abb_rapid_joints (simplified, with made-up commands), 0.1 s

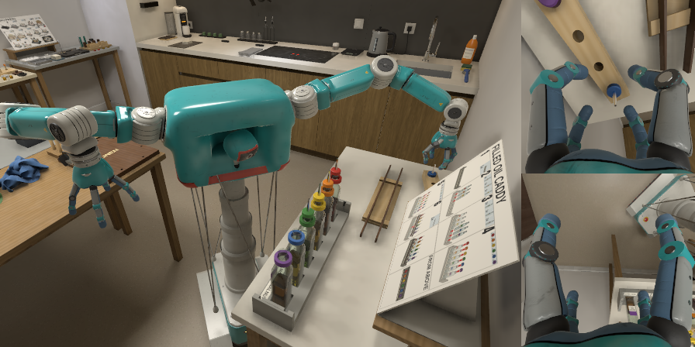R joints 76 100 -52 122 115 -99 -46, 331 -393 1140, 0 1 -100, 0 100 1, 126, tips 0 -73 123, 72 0 123, 0 72 123, -72 0 123. L joints 78 109 -112 67 -57 68 -147, 261 760 975, 0 -2 -100, -35 -94 1, 65, tips 0 39 123, 39 0 123, 0 -39 123, -39 0 123. Torso joints 472. Base. Camera 1010 -206 1627, -78 25 -57, 32 95 -2
T_ROB_R: MoveAbsJ [75.8,100.1,-51.7,121.6,114.6,-99.0,-46.1], v10, fine, tool0;
T_ROB_R: g_MoveTo 126.1;
T_ROB_R: Set_thumb [0.0,-72.6,123.2];
T_ROB_R: Set_index [72.4,0.0,123.3];
T_ROB_R: Set_middle [0.0,72.4,123.3];
T_ROB_R: Set_ring [-72.4,0.0,123.3];
T_ROB_L: MoveAbsJ [78.3,109.4,-112.3,67.3,-57.4,68.3,-147.5], v10, fine, tool0;
T_ROB_L: g_MoveTo 64.5;
T_ROB_L: Set_thumb [0.0,39.1,123.2];
T_ROB_L: Set_index [39.0,0.0,123.1];
T_ROB_L: Set_middle [0.0,-38.8,123.1];
T_ROB_L: Set_ring [-39.0,0.0,122.9];
Set_torso [472.3];
Set_base [0.0,0.0,0.0];

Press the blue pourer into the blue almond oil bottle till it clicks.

T_ROB_R: Set_thumb [0.0,-72.5,123.2];
T_ROB_R: Set_index [72.3,0.0,123.3];
T_ROB_R: Set_middle [0.0,72.3,123.3];
T_ROB_R: Set_ring [-72.3,0.0,123.3];
T_ROB_L: MoveAbsJ [71.8,106.1,-115.9,57.6,-47.3,65.7,-157.6], v400, fine, tool0;
T_ROB_L: Set_thumb [0.0,38.8,123.7];
T_ROB_L: Set_index [39.6,0.0,123.1];
T_ROB_L: Set_middle [0.0,-39.1,123.1];
T_ROB_L: Set_ring [-38.4,0.0,123.3];
